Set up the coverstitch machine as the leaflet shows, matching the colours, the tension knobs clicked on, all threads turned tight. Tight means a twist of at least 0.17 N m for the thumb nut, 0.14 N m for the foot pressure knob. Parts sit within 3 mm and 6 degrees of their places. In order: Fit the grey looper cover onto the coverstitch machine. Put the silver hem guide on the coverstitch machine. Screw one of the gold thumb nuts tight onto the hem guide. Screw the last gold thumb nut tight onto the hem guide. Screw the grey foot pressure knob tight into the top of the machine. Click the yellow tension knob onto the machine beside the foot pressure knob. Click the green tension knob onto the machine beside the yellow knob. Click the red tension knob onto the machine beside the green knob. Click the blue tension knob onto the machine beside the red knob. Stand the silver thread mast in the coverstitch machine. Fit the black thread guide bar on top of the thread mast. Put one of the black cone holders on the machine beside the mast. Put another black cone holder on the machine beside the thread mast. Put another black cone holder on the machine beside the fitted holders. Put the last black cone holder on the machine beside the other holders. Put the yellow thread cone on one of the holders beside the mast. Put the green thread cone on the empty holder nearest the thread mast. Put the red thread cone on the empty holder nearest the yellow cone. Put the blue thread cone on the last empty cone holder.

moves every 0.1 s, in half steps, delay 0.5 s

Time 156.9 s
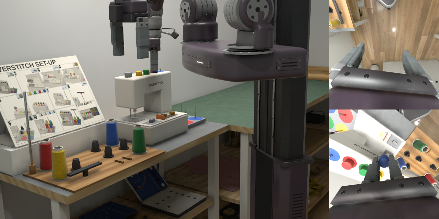C513 R489557705499600499510499401026e510445668 L478525523500600500563500422094e530424536

R506524539502496501500
R504516517
hold
hold
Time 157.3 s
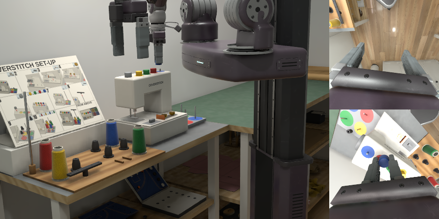C513 R492554725499600499518499402026e511450680 L478525524500600500563500422094e530424536

hold
hold
hold
hold
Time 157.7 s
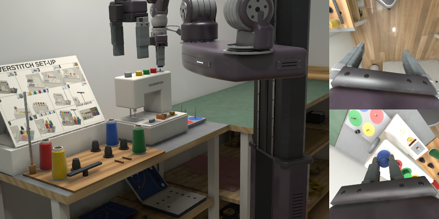C513 R493559732499600499520500402026e511454684 L478525524500600500563500422094e530424536

hold
hold
R500498496
R497502497501500498500
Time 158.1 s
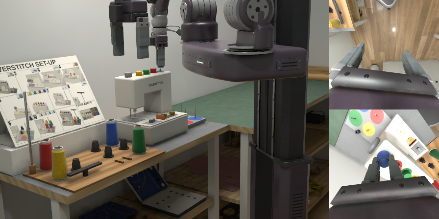C513 R493559732499600500520500402026e511454684 L478525524500600500563500422094e530424536

R497504497
R499508497
R501510498
R503510499
R501510496
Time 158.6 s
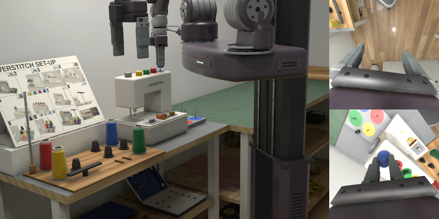C513 R493559732499600500520500402026e511455684 L478525523500600500563500422094e530424536

R501510498
R501510498
R501510498
R501512496
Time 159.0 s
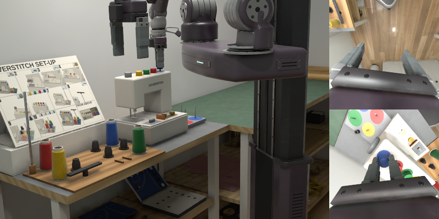C513 R492561732500600500520500402026e510456685 L478525524500600500563500422094e530424536

R501518496
R501522496
R501528496
R501532496
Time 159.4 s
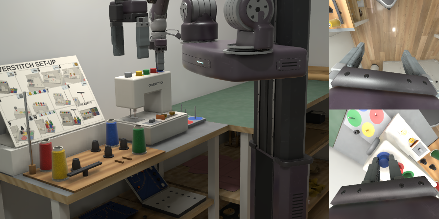C513 R492563732500600500520500402026e510457686 L478525523500600500563500422094e530424536

R499500502500500500500
R500496500498500499500
hold
hold
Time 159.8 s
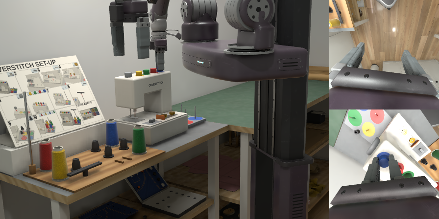C513 R493563732500600501520501402026e510457686 L478526523500600500563500422094e529424536

hold
hold
R501496498500500500510
R499496497500500500509
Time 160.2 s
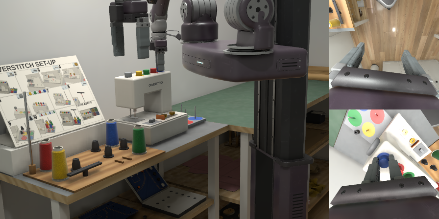C513 R493563732500600500521500402026e510457685 L478525524500600500563500422094e530424536

hold
R501498496
hold
hold
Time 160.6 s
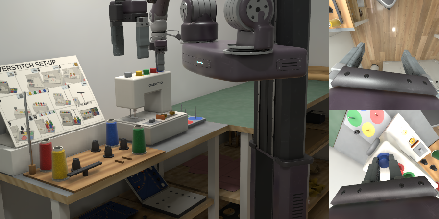C513 R493563732500600500521500402027e510457685 L478525524500600500563500422094e530424536

hold
hold
R501480498
R500462496
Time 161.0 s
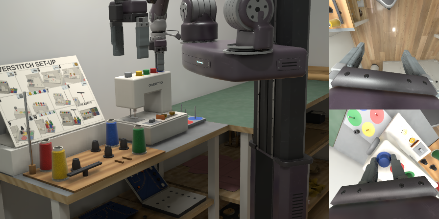C513 R492563732500600500521500402035e510457685 L478525524500600500563500422094e530424536

R494458489
R484464475
R466470455499500502500
R452474436 L501500498
R438482422499500504500
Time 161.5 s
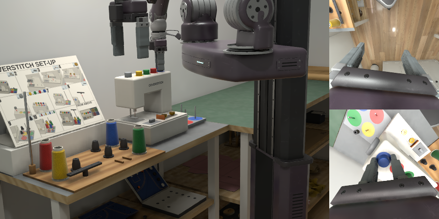C513 R492560732500600501521501402035e510455684 L478525524500600500563500422094e530424536

R432488414
R431494411497500503500
R430494409498500506500
R430496409498500506500
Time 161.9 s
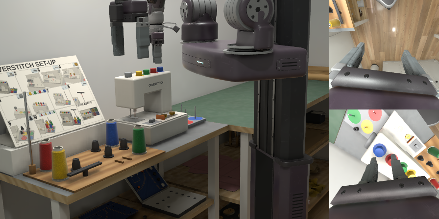C513 R487554725499600501521501402035e508449677 L478525524500600500563500422094e530424536

R430496409498500506500
R430498409496500505500
R430498409496500505500
R429496411498500506500
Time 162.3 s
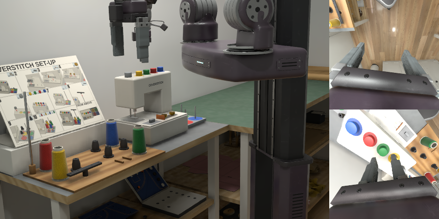C513 R472552708498600500520501402035e503445667 L478526523500600500563500422094e530424536

R429496411498500506500
R430496409498500506500
R430496409498500506500
R429496411498500506500
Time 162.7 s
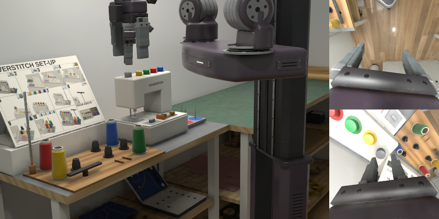C513 R457551689495600499520500402035e497444658 L478526523500600500563500422094e530424536

R427496410495500507500
R429496411
R430498409498500506500
R429496411498500506500
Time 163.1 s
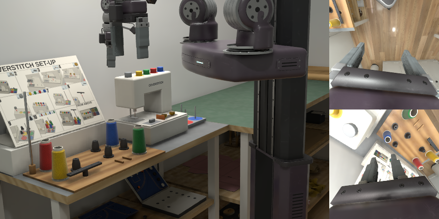C513 R442551670492600499520501402035e490444650 L478526523500600500563500422094e530424536

R429496411498500506500
R429496411498500506500
R429498411498500506500
R431498411498500506500
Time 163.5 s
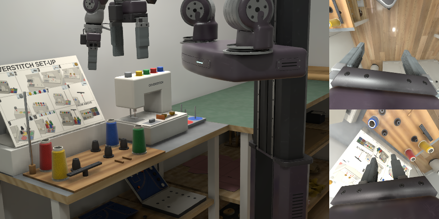C513 R427550652490599498520500402035e483447641 L478526523500600500563500422094e530424536

R431498411497500507500
R429498411
R429500411498498506500
R432508414498500506500
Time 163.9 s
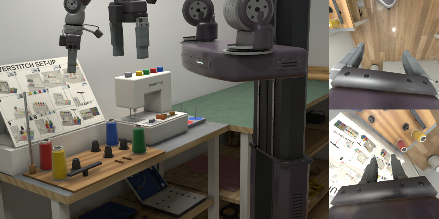C513 R412550633487599498520500402035e474452633 L478526523500600500563500422094e530424536

R438516422498500506500
R455524444
R474526467
R489516485
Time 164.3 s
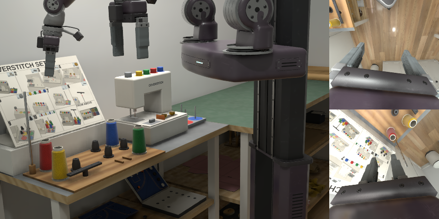C513 R397549614484599497520500402035e466461624 L478526523500600500563500422094e530424536

hold
hold
hold
hold
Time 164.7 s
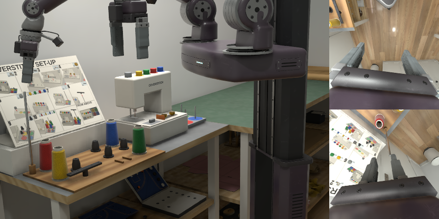C513 R385554600482598496520500402035e459472617 L477526523500600500563500422094e530424536

hold
R505508498
R508518495
R509528493
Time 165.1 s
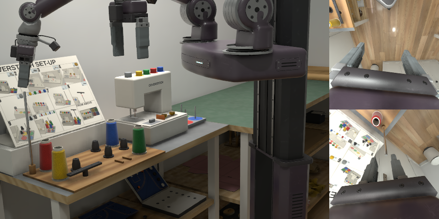C513 R385555599481598496520500402035e459473617 L478526523500600500563500422094e530424536

R509534493
R506536496
R503530499
R502522501
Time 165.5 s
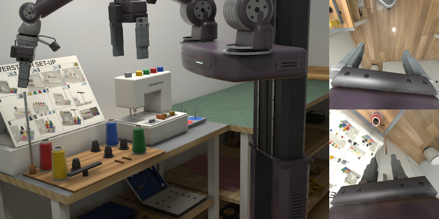C513 R385556599481598496520500402035e459474616 L478526523500600500563500422094e530424536

R502512501
hold
hold
R504498501499500502465
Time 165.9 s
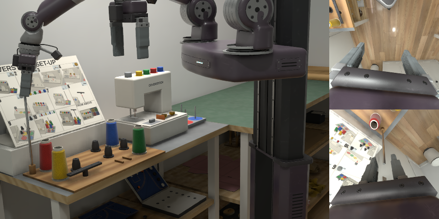C513 R386563598481598496520500402035e458478615 L478526523500600500563500422094e530424536

hold
hold
hold
hold
